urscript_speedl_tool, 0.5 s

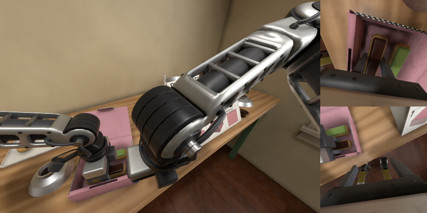R -7 284 137, -7 97 21, 95 0 30, 95. L -178 395 181, 0 100 0, -29 0 96, 38. Base. Camera 414, 0 56 83, 100 0 0

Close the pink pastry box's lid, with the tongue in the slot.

speedl(in_tool([0.000, 0.000, 0.000, 0.00, 0.00, 0.00]), a=5) # right
rq_move(35) # right
speedl(in_tool([0.000, 0.000, -0.003, 0.00, 0.00, 0.00]), a=5) # left
rq_move(133) # left
set_base([0.000, 0.000, 0.000])
